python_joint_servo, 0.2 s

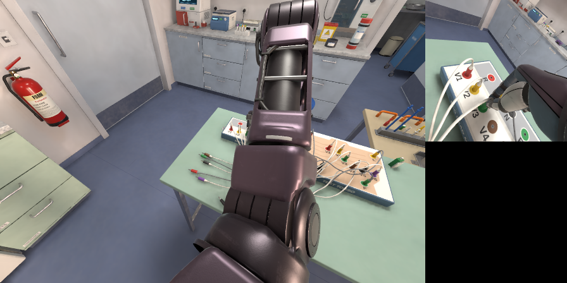R joints -32 127 -64 103 119 33 48, 247 -596 930, 11 8 -99, 63 -78 1, 0, tips 13 33 105, 14 43 106, 5 36 61, -8 34 54, -18 33 49. Torso joints 693. Base. Head -56 48. Camera 92 -66 1413, 37 -56 -74, -83 -55 0
arm.servo_j([-0.555, 2.218, -1.114, 1.790, 2.073, 0.568, 0.846])
arm.gripper.move(0.000)
arm.move_thumb(0.013, 0.033, 0.105)
arm.move_index(0.014, 0.043, 0.106)
arm.move_middle(0.005, 0.036, 0.061)
arm.move_ring(-0.008, 0.034, 0.054)
arm.move_little(-0.018, 0.033, 0.049)
torso.move(0.693)
base.move(0.000, 0.000, 0.000)
head.move(-0.986, 0.830)

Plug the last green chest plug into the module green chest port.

arm.servo_j([-0.576, 2.178, -1.085, 1.761, 2.084, 0.557, 0.829])
arm.gripper.move(0.001)
arm.move_thumb(0.016, 0.063, 0.091)
arm.move_index(0.019, 0.017, 0.091)
arm.move_middle(0.006, 0.036, 0.059)
arm.move_ring(-0.008, 0.034, 0.052)
arm.move_little(-0.017, 0.033, 0.048)
